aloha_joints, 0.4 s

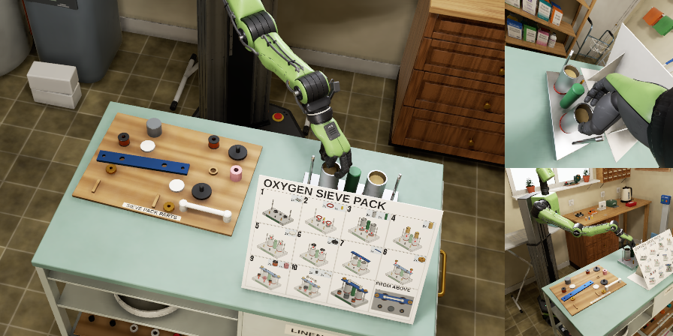R joints 54 -9 50 -67 -10, 739 -50 135, 1 -2 -100, 96 26 1, 46, tips 15 16 125, 24 76 125, 6 77 126, -10 42 57. Torso joints 757. Base. Camera 1705 -696 1500, -58 25 -78, 35 94 4
[0.947, -0.150, 0.868, -1.173, -0.181, 0.47, 0.015, 0.016, 0.125, 0.024, 0.076, 0.125, 0.006, 0.077, 0.126, -0.010, 0.042, 0.057, 0.757, 0.000, 0.000, 0.000]

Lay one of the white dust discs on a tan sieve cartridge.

[0.950, -0.150, 0.870, -1.179, -0.181, 0.49, 0.015, 0.016, 0.125, 0.024, 0.077, 0.125, 0.006, 0.077, 0.126, -0.010, 0.040, 0.066, 0.757, 0.000, 0.000, 0.000]
